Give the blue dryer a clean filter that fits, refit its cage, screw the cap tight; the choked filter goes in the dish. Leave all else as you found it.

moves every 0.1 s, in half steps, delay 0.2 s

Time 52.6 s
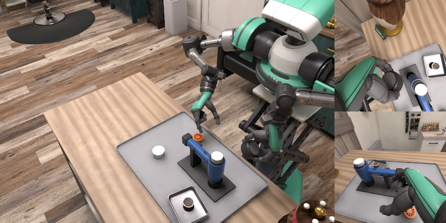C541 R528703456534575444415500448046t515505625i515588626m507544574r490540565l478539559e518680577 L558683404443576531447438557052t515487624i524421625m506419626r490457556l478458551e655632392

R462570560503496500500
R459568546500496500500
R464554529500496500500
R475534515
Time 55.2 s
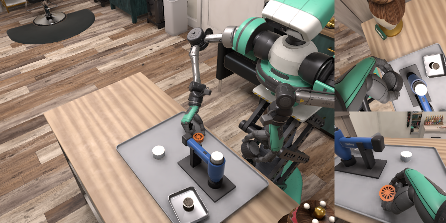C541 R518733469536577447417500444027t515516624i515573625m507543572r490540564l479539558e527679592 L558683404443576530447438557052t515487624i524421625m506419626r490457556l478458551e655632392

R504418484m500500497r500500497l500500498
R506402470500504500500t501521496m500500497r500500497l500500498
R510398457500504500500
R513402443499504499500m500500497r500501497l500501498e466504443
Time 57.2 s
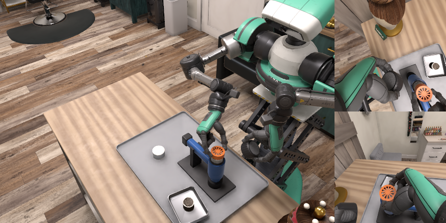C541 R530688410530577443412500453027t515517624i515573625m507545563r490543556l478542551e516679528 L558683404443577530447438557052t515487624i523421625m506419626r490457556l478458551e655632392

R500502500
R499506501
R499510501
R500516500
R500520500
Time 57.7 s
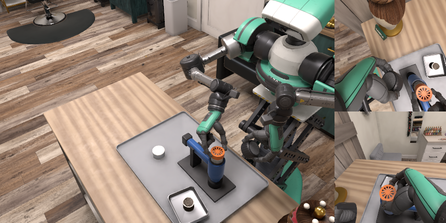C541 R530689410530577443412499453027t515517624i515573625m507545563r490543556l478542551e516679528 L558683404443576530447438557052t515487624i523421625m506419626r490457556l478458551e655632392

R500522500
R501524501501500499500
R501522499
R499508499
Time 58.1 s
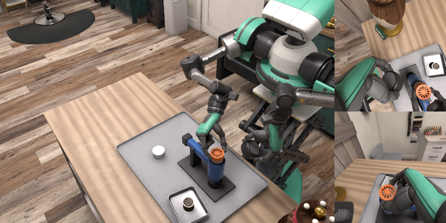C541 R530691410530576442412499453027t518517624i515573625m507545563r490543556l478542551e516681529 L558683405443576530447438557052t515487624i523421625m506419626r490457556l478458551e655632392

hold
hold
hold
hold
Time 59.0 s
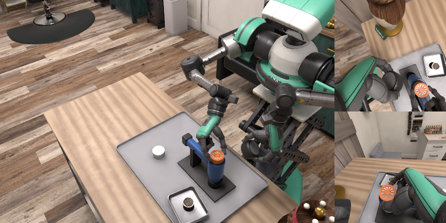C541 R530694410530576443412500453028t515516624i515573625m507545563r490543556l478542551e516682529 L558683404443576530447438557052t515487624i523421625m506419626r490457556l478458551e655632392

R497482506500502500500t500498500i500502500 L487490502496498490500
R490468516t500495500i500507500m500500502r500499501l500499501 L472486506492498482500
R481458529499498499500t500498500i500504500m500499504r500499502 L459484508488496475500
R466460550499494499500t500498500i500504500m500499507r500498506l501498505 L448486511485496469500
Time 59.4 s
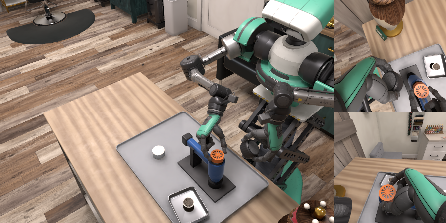C541 R530693411530577443412500453032t516514624i515576625m507545563r490543556l478542551e516681530 L557682404446579529445440558052t515487624i523421625m506419626r490457556l478458551e652630393

R452472568497494497500m500499507r500499504l501499503 L444492513484496468500
R444488579497492497500m500500506l501499505 L441500513485496469500e385472548
R440504584497490497500i500501500m500500504r500498504l501499504 L442504511485496469500t502477496i499511499m500512498
R438514585497490497500 L445506511484496468500
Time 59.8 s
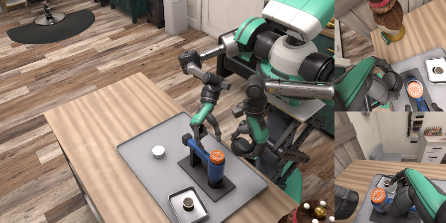C541 R524685420532576443413500451036t516511624i515581625m507544570r490541560l478540554e513678539 L548680406462590520433458561052t515487624i523421625m506419626r490457556l478458551e632623398

R440522584496490496500l500499502 L446510510484496468500
R444534576496492496500t499501500r500500502l500500502 L449516510484496471500
R452542565496492499500l500500501 L455522507487496473500
R467538543499494499500m500500501r500501501 L468520505488496480500t501478497i499510499m500511498
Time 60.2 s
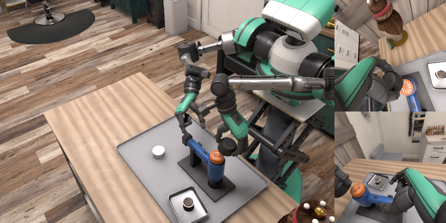C541 R511688437537574443416500445037t516511624i515582625m507544574r490539564l479539558e513679560 L537681407484598509424482562052t516487624i524421625m506419626r490457556l478458551e609622410

R482528524499496499500r500501501 L482516502493498487500
R495516509 L494514500
L501516499499500499500
L501512499t501479497
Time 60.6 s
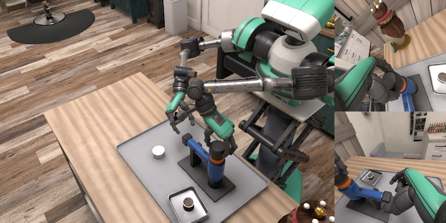C541 R504695447541572443419500442036t515511624i515582625m507544574r490540565l478539559e516679572 L530685409499600500421499561052t516487625i524421626m506419626r490457556l478458551e594628421

R500498500
hold
hold
R501504499t500503500i500497500
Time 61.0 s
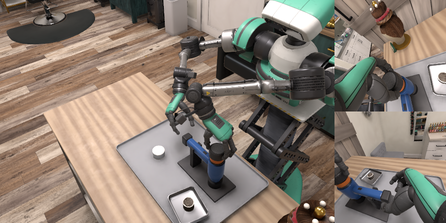C541 R504696447541572443419500442036t515511624i515582625m507544574r490540566l479539559e516679573 L530688408500600500421500561052t516487625i524421626m506419626r490457556l478458551e594629421

R501510496t500502500i500498500 L501500501t501480497m500510498
R503520491t501509499i501491499m500500498r500500499l500500499 L501504501
R504526490t500503500i500497500m499500500r501500500l501500500 L501508501
R505530489t500507500i500493500m500500499r500500499 L500512500
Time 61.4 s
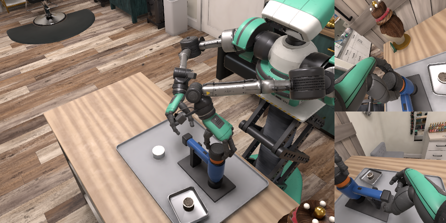C541 R504697447541572443419500441034t515513624i515580625m507544574r490540566l479539559e516680572 L530688409500600500421500561052t516487625i524421626m506419626r490457556l478458551e594629421

R505530489t500499501i500502501m500500501r500500501l500500501 L500516500
R504522490i500502500 L500520500
R501514493t500497500 L501520501
L501518501
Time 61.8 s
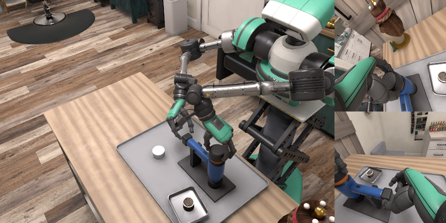C541 R505703445541572443419500441025t515519624i515574625m506544574r490540566l479539559e516682571 L530690409500600500421500561052t516487625i524421626m506419626r490457556l478458551e594630420

Rt500504500i500497500 L500514500
R501500501500498500500t500506500i500491500 L500508500
Ri500496500 L500504500
R500500500t500505500i500495500
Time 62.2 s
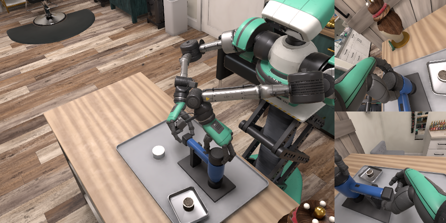C541 R505705444541572443419500441028t515517625i515577625m506544574r490540566l478539560e516683570 L530694409500600500421500561052t516487625i524421626m506419626r490457556l478458551e593632419

Rt500502500i500499500
Rt500508498i500492498m500500498r500500498l501500498
Rt501515496i502486496m500500497r500500497l501500497
Rt501520495i502482495m500500497 L500502500501506501500t500481497i499509499e503492500
Rm500500497r500500497l501500497 L499502501501534501500e514478494
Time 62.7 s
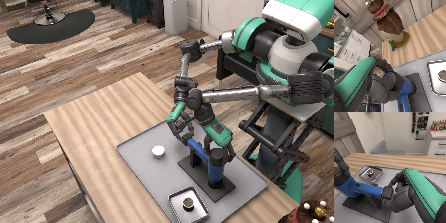C541 R505705444541572444419500441020t515522625i515570625m506544574r490540566l479539560e516683570 L530695409500600500421500561052t516487625i524421626m506419626r490457556l478458551e593632420

Rt501520495m500500497r500500497 L499500501500566500500t499482497m500509498
Rm500500497l501500498 L499500499500594500500
Rm500500497r500500497l500500498 L499500499500610503500e568460457
Rt502520495m500500497l500500498 L500500500500616503500
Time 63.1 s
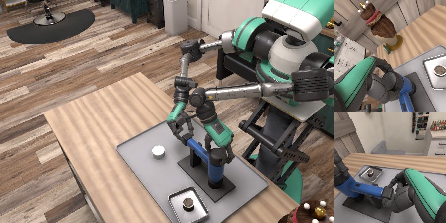C541 R505705444541572444419500441018t515523624i515568625m507544570r490540562l479539556e516683570 L530695409500600500437500578052t516487625i524421626m506419626r490457556l478458551e596628418

L500500500499616501500e585478448
Rm500500497r500501497l500501498 L499500501500616500500
L500498500500618500500e593510442
L500498500501618501500
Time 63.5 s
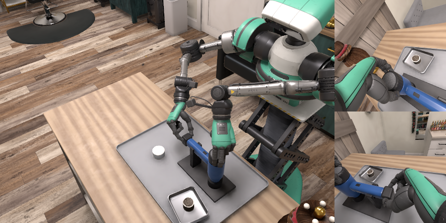C541 R505705444541572444419500441018t515523624i515568625m507544566r490540559l479539554e516683570 L530695409500600500512500599052t515488624i524422626m506420625r490457556l478458551e611622408

Rm500501498r499501499l500501499 L501498499500614503500e585534451
L501498499500606503500
L501498499499598501500
Rt501520495r500502499l500501499 L500498497500592500500t501480497
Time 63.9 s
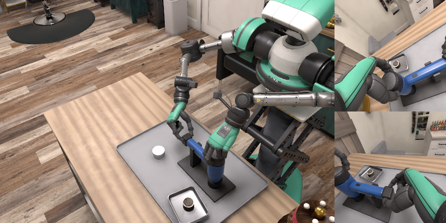C541 R505705444541572444419500441018t515523624i515568625m507544564r490541557l479540552e516683570 L530695409501600500582499558052t515488624i524422626m506420625r490457556l478458551e629626397

L500498497501588501500
L500496497501588501500e501578476
Re500500500 L501496496501592501500e481596479
L503498494500600500500e459590491
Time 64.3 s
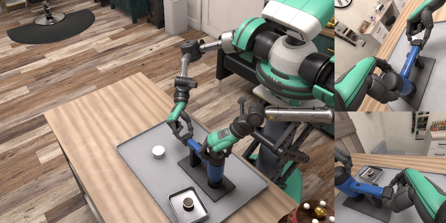C541 R505705444541572444419500441019t515523624i515568625m507545563r490543556l478542551e516683570 L530695410501600499600499494052t516488624i524422626m506420626r490457556l478458551e637636392

L503498494501608499500
L503498497501614499500t499482497
L504498498501616499500
L504500498501618499500t499483498i499509499e392504549
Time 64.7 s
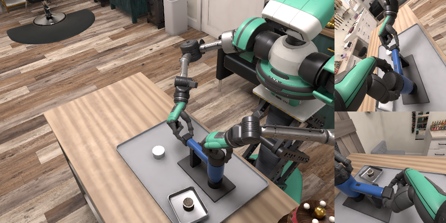C541 R505705444541572444419500441019t515523624i515568625m507545563r490543556l478542551e516683570 L531696409500600498572499431052t516487624i524421626m506419626r490457556l478458551e629652390

L504500498501610499500t500492499i500504499m500505499
L503498497500598497500t501500500i500499500m500500501e403486565
L504498498500568497500t500501500m500499500
L503498500500532497500t500502500i500498500m500499500
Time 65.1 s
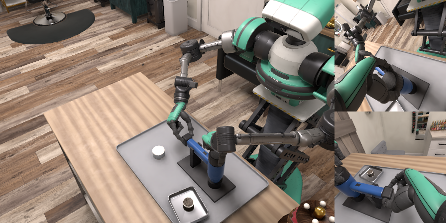C541 R505705444541572444419500441019t515523624i515568625m507545563r490543556l478542551e516683570 L531696409498600500500500400052t516487624i524421626m506419626r490457556l478458551e609654398

Lt500502500i500498500m500498499
Lt500503500i500497500m500497500
Lt500507500i500493500m500493500r500502503l500501501
Lt499506500m500495500r500502506l501502505
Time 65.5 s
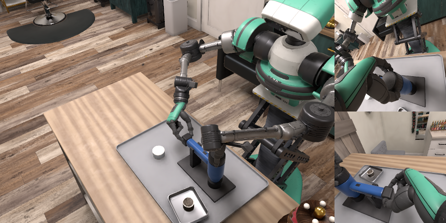C541 R505705444541572444419500441019t515523624i515568625m507545563r490543556l478542551e516683570 L532695409500600500469500405057t516489624i524418626m506417626r490457556l478458551e600653405

Lt499504500r500501505l500501504
L500500500500498500500t499501500r500500503l500501503
L500500500500472500500r500500502l501502503
L499498501500440500500r500500502l501502503
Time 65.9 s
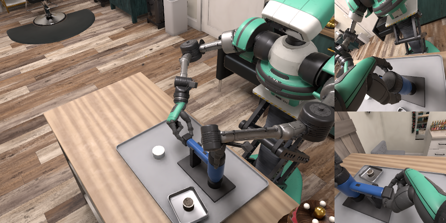C541 R505705444541572444419500441019t515523624i515568625m507545563r490543556l478542551e516683570 L532695409500600500469500405069t516495624i524412626m506411626r490459561l478460555e600653405

L500498500500410500500r500500502e586502441
L499496499500392500500r500500502
L499496501501384501500r500500502l500499501e612488449
L497498503501382501500r500500502
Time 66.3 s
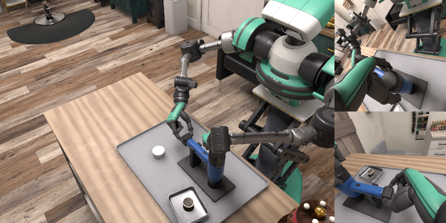C541 R505705444541572444419500441019t515523624i515568625m507545563r490543556l478542551e516683570 L531696409500600499506499400070t515495624i524411626m506411626r490459563l479462558e610654398

L497498503503386503500l500499501
L497498503503392503500
L499496501500398503500e555460494
L499498501500404503500
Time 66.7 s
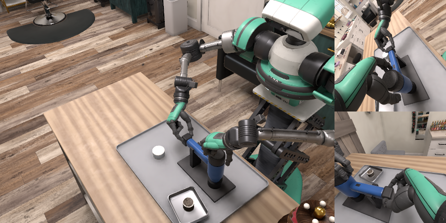C541 R505705444541572444419500441019t515523624i515568625m507545563r490543556l478542551e516683570 L531696409501600499577499436070t515495624i524411626m506411626r490459565l478461559e630651390

L497500503501406501500
L496498502501404501500
L497500500500402500500e468478511
L499500499500398500500
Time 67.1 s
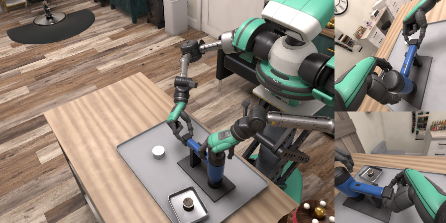C541 R505705444541572444419500441018t515523624i515568625m507545563r490543556l478542551e516683570 L531695409500600500600500500070t515495624i524411626m506411626r490459566l478461559e638643389

L499500499501390499500
L499498499501384499500
L499500501500382500500e401474546
L500502503500380497500e401476555
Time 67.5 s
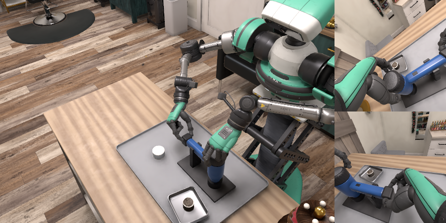C541 R505705444541572444419500441018t515523624i515568625m507545563r490543556l478542551e516683570 L531696409500600501575499566070t515495624i524411626m506411626r490459566l478461559e629639392

L501500501500380497500
L503502503501382496500e410490566
L502502504503382497500e417474578
L500498503501390499500
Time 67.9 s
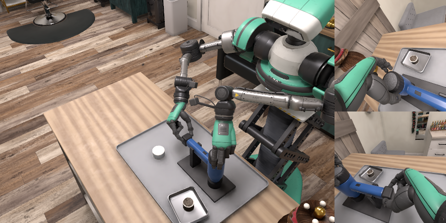C541 R505705444541572444419500441018t515523624i515568625m507545563r490543556l478542551e516683570 L530695409499600500500500600070t515495624i524411626m506411626r490459566l478461559e610635402

L499498504501402499500t500499500e445518549
L501500501500432497500t500494500i500506500m500506500
L500500500499468499500t500488500i500511500m500512500
L501502501500492500500t500495500i499502500m500503499
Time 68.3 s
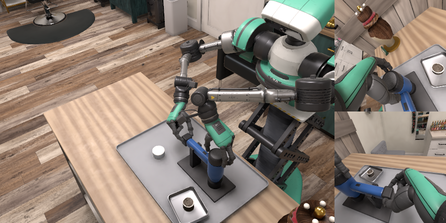C541 R505705444541572444419500441018t515523624i515568625m507545563r490543556l478542551e516683570 L530695409499600500430499571069t515495624i524411626m506411626r490459566l478461559e596635415

Lt501483498i499507499m500508498r500500498l501500498
L500500500500522500500t500493500i499504500m500505499r500501500l501500500
L501498499500554500500t501480497i499512499m500512498r500500498l500500498
L501498499500584500500t502468492i499518497m500518496r500500497l500500497e546464469
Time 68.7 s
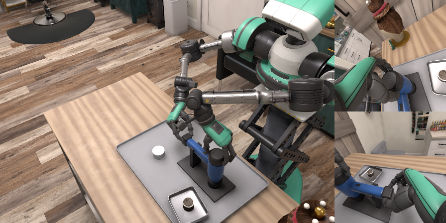C541 R505705444541572444419500441018t515523624i515568625m507545563r490543556l478542551e517683570 L530695409500600500420500561055t515487624i524418625m506417625r490459565l479461559e593636417

L501498499500604500500t502465491
L500498500500614500500i499517497m500518496r500500497
L500498500499616501500t501469493i499515498m500516496r500500497l501499498e582478448
L501498499499618501500t500473494i499513498m499514497l501499498
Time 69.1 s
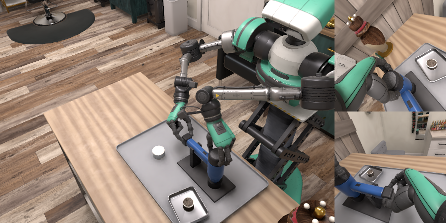C541 R505705444541572444419500441018t515523624i515568625m507545563r490543556l478542551e516683570 L530696409500600500462500593051t516487624i524421625m506420625r490460562l479461556e601630411

L500498500499618501500t500478496i499511499m499512498r500499497l501499498e595502447
L499498499499616501500t500482497i499509499m500510498l500500498
L500496500500616500500t499485498i499507499m500508498r500499497l500499498e592524455
L501496499501612501500t499487499i499506500m500507499
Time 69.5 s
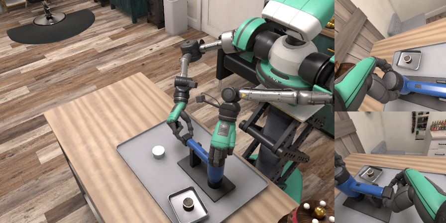C541 R505705444541572444419500441018t515523624i515568625m507545563r490543556l478542551e516683570 L530696409501600500543500590052t516487624i524421625m506420625r490459559l479460553e619628400

L501496499500604503500r499499498l500499499
L501496499500598503500t500483498i499507499m500508498
L500496497500594503500t500480497i499510499m500510498r499498499
L498496496501590501500t500480497m500511498
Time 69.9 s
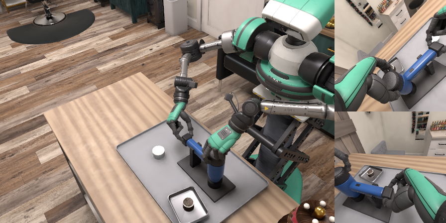C541 R505705444541572444419500441018t515523624i515568625m507545563r490543556l478542551e516683570 L531696409501600500595499532053t516488625i524420626m506419626r490458557l479459551e635635392

L500496497501592501500t500479497e483566489
L500496497500600500500e462580494
L503496497500606500500t499481497i499510498m500511497
L503498497503612500500
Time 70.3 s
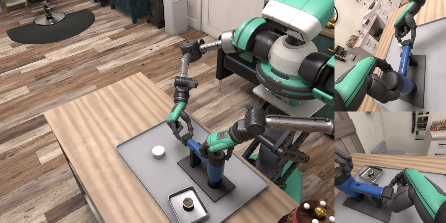C541 R505705444541572444419500441018t515523624i515568625m507545563r490543556l478542551e516683570 L531696409501600499594499467052t516487625i524420626m506419626r489457556l478459551e636645389

L503498497503616500500
L503498500501618499500
L503498500500612497500t500490499i499506500m500507499e387490558
L503498500500600497500t501499500i500501500m500501500
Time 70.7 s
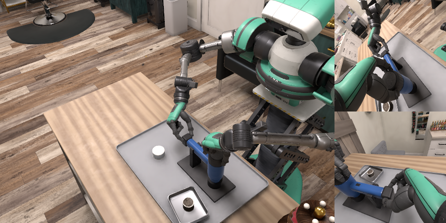C541 R505705444541572444419500441018t515523624i515568625m507545563r490543556l478542551e516683570 L531696409499600499544499410052t515486624i524420625m506419626r489457556l478459551e621655392

L503496500501576499500t501501500i500499500m500499500
L503498500501540499500t501502500i500499500m500499500
Lt500502500i500498500m500498500
Lt500502500i500497500m500498500
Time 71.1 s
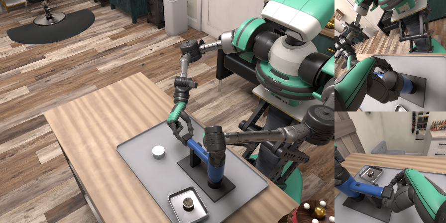C541 R505705444541572444419500441018t515523624i515568625m507545563r490543556l478542551e516683570 L531696409499600500475500403055t515488625i524419626m506417626r489457556l478459551e602654404

Lt500507500i500493500m500493500r500501502l500501502
Lr500502505l500502505
Lt499505500m500497500r500501504l500501504
Li500499500r500502506
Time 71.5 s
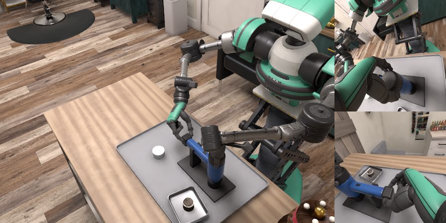C541 R505705444541572444419500441018t515523624i515568625m507545563r490543556l478542551e516683570 L532696409500600500470500405061t516491625i524415626m506414626r489457556l478459551e600654405

L500498500500482500500r500501505l501501503
L499498501500450500500e546498463
L500498500500418500500l501501503
L500498500500398500500r500500502
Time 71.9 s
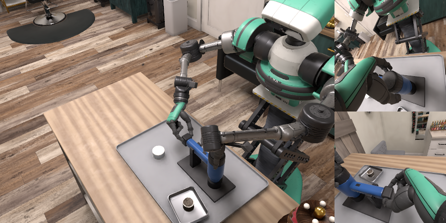C541 R505705444541572444419500441018t515523624i515568625m507545563r490543556l478542551e516683570 L531696409500600500474500403070t515496625i524411626m506411626r490460563l478460556e601654404

L500498500501386501500e610498445
L499498501501382501500l500500501
L499496501501386501500
L499498504503392503500e577474482
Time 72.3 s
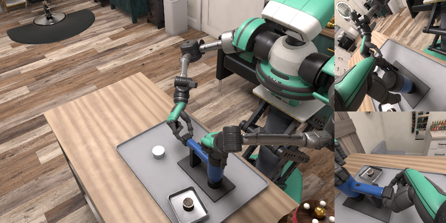C541 R505705444541572444419500441018t515523624i515568625m507545563r490543556l478542551e516683570 L531696409501600499540499408070t515496625i524411626m506411626r490460566l479461559e619654393

L497498503502396504500
L499498501500402503500
L499498501501406501500e514460502
L499500501503404500500
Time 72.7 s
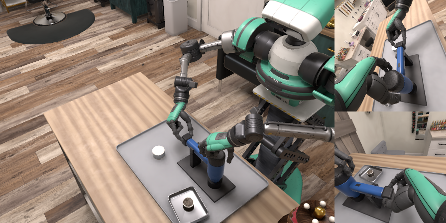C541 R505705444541572444419500441018t515523624i515568625m507545563r490543556l478542551e516683570 L531696409501600500593499463070t515496625i524411626m506411626r490460566l478461559e635649389

L499500501501400501500e473482508
L499500499500394500500
L499500499500388500500
L497498500501384499500e413470533
